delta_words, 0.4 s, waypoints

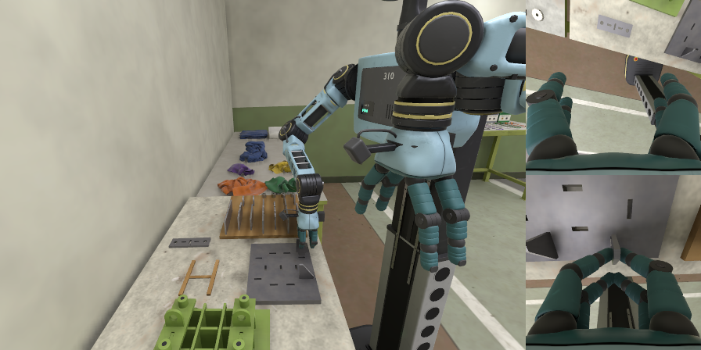R 131 527 742, 0 100 4, 2 -4 100, 0, tips 19 -5 130, 19 10 131, -19 5 130, -19 -4 130. L 180 191 304, 0 100 0, -23 0 97, 112, tips 19 66 131, 19 -66 131, -19 -66 131, -19 66 131. Base. Camera 583, -1 35 94, 100 3 0

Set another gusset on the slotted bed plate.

R down 7 near 1 tipaway 2t500524485i500461470m500465473r500535472 L right 0 tipaway 0 B500500500
